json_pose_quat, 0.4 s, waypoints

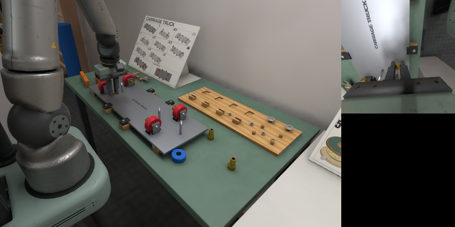R 317 260 35, 0 11 -99, -100 -2 0, 14. Base. Camera 27 -465 423, 53 65 -55, 78 -62 1
{"arm": {"position": [0.317, 0.260, 0.035], "rotation": [0.037, -0.714, 0.698, 0.038], "gripper": 0.014}, "base": [0.000, 0.000, 0.000]}

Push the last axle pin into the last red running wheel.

{"arm": {"position": [0.317, 0.273, 0.035], "gripper": 0.008}}
